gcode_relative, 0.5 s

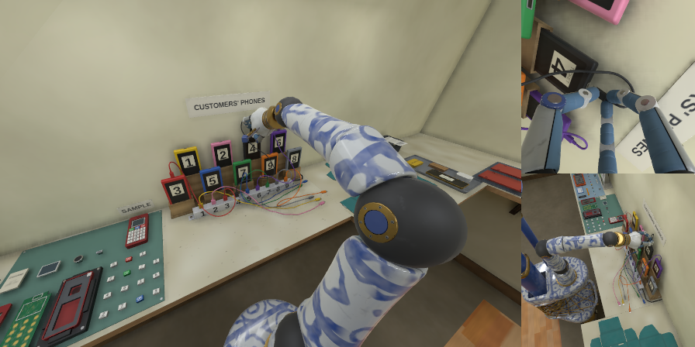R 613 -141 286, 90 3 -43, 43 -4 90, 10, tips 0 -22 145, 8 2 145, -8 2 145. Base. Head -26 35. Camera 19 112 516, 74 -36 -57, -44 -90 0

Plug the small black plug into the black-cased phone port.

G91 G1 X0.5 Y-0.2 Z-8.1 A-1.0 B-0.4 C0.0 S0.1
